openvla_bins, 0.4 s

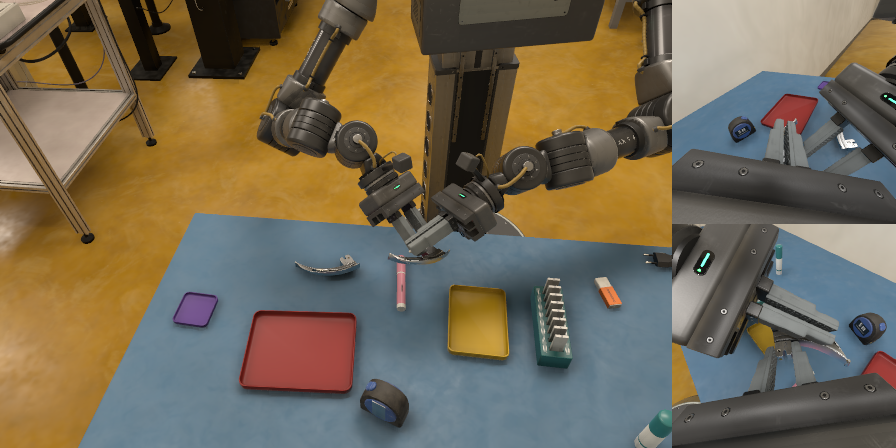R 151 34 887, 57 82 -3, -65 42 -64, 22. L 129 34 837, -82 58 -3, -29 -36 89, 4. Camera 802, -8 -69 -72

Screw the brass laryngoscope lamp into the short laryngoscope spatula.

128 128 128 128 128 128 1 128 129 129 128 128 128 0
